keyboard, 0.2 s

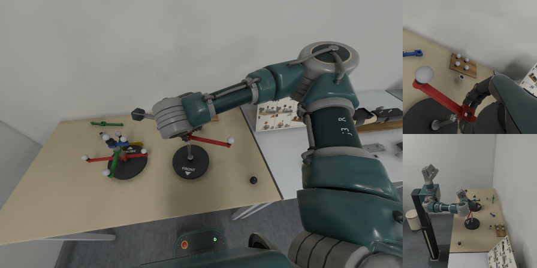R -52 406 311, 0 100 1, 22 -1 98, 20, tips 15 29 124, 23 64 125, 7 65 125, -10 42 56, -22 42 51. Base. Head -8 52. Camera 631, 0 79 61, 100 0 0

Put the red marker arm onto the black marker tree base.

> a1 f6 q1 l1 x15
